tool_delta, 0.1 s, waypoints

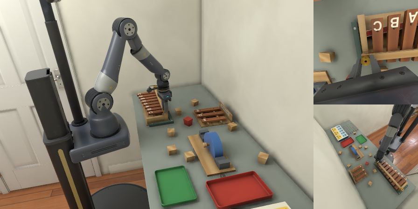R -7 649 1204, 0 100 -1, -34 1 94, 27. Base. Camera 737, -4 45 89, 100 9 0

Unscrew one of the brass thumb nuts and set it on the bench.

R500500500500501594513 B500499499
